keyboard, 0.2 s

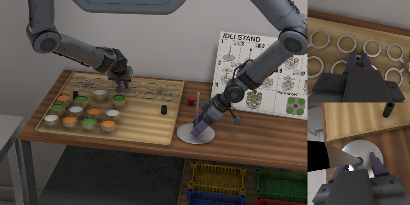R 171 1026 1570, -60 80 9, 16 1 99, 61. L -111 1024 1895, 9 80 59, 99 1 -16, 19. Base. Camera 1057, 1 51 86, 100 -2 0

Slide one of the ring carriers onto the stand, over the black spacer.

R> d1 z2 L> r2 x7
